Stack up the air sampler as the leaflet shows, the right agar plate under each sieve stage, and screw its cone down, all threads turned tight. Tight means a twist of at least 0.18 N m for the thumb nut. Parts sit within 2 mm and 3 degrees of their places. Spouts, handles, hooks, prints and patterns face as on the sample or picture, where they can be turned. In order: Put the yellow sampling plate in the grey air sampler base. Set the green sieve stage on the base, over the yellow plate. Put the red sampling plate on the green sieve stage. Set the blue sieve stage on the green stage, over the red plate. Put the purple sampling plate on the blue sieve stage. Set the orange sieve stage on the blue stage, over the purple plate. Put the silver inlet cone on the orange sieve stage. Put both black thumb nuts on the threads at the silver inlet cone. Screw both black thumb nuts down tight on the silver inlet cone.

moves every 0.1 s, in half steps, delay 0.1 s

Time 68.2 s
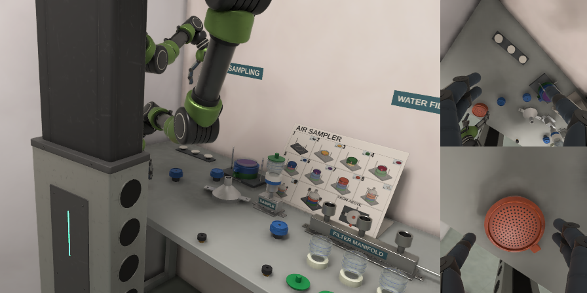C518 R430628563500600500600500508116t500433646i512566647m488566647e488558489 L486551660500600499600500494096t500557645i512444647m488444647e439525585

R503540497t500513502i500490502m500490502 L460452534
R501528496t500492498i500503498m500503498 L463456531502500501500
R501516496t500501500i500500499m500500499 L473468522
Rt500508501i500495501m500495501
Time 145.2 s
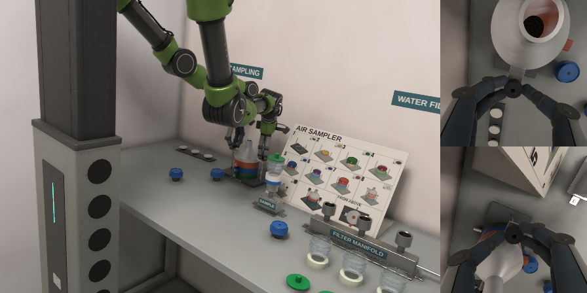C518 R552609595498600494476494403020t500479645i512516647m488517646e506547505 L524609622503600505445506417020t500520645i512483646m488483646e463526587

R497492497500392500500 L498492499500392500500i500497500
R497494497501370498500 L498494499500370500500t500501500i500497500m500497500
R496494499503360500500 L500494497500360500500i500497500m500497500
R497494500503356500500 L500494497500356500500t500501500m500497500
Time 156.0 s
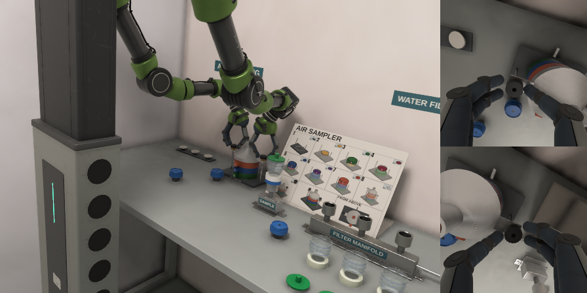C518 R552608594507600499597493478029t500476645i512522646m488522646e519535521 L524608623494600504585507448029t500524645i512477647m488478646e443544576

R495500496499364502500 L500502500501364496500
R497500495499402502500 L503500500501402496500
R495498496499444502500
L503498497501480498500
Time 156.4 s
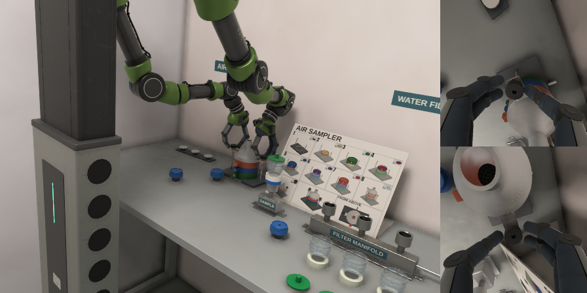C518 R552609594505600504581494559030t500476645i512523646m488523646e521525531 L524609623493600498595507529030t500524645i512477647m488477646e439547570

hold
hold
R498498496
L497498497
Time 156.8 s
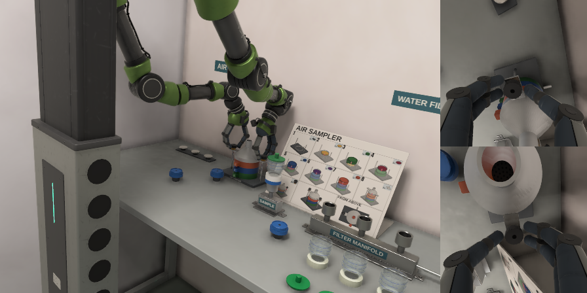C518 R552609594504600504575494566030t500476645i512523646m488523646e522524533 L524609623494600498593506537030t500524645i512477647m488477646e439547569

hold
hold
Rt500504500i500496500m500495500 Lt500496500i500505500m500504500
L500498497
R497498497501502498500i500496500 Li500505500m500504500
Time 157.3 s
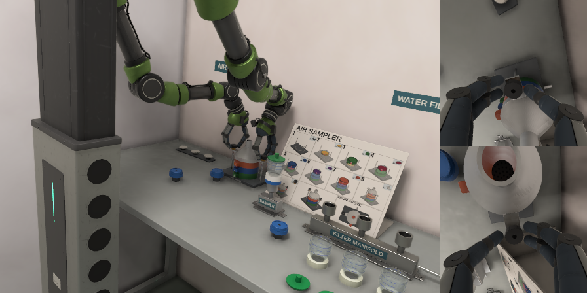C518 R552609594504600504575494566029t500476645i512523646m488522646e521524532 L524609623494600498593506537028t500524645i512478647m488478646e439547569

Rt500504500i500496500m500495500 Lt500496500i500505500m500504500
Rt500504500i500496500m500495500 Lt500496500i500505500m500504500
R497496497500508500500i500496500m500495500 L500498497500506500500t500501500i500505500m500504500
R497498497500540500500t500499500i500496500m500501500 L498498496500540500500i500500499m500505500
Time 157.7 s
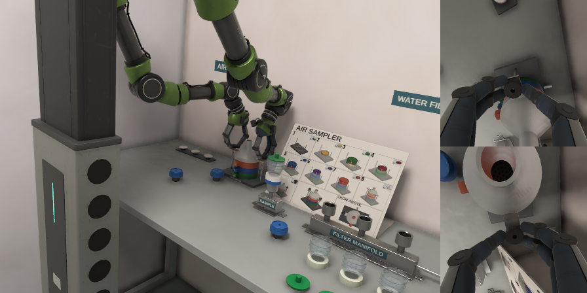C518 R552609594505600504575494566020t500480645i512518646m488517647e521525532 L524609623494600498593506537020t500520645i512483647m488482646e439547569

R498498499500580500500t500503499i500498500m500497499 L498498496500580500500t500496499i500504498m500502499
R498498499500610500500t500509497i500495498m500492497 L500498497500612500500t500489497i500508497m500505498
R498498499502626501500t500515494i500492496m500487495 L500498497498626499500t500486495i500509497m500505497
R498498499502630501500t500516494i500490496m500487495 L500498497498630499500t500486495i500509497m500506498
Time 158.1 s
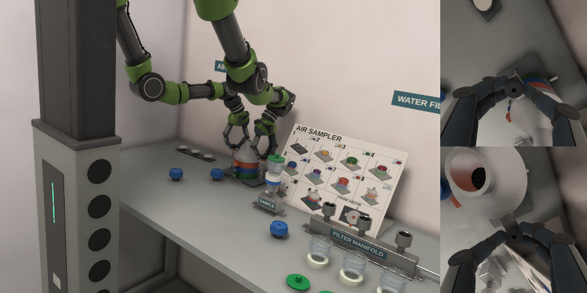C518 R552609594507600502593493537018t500481645i512516647m488516647e521528528 L524609622493600500600507504018t500520645i512485646m488485646e439547571

R498498499502632501500t500516493m500487495 L498498496498632499500t500486495i500511497m500507498
R498496499502632501500 L498498496498632499500t500485494i500512496m500508497
R498496499502632501500 L497496497498634499500t500484494i500513495m500509497
R498496499503632500500t500515494 L497496497498634499500
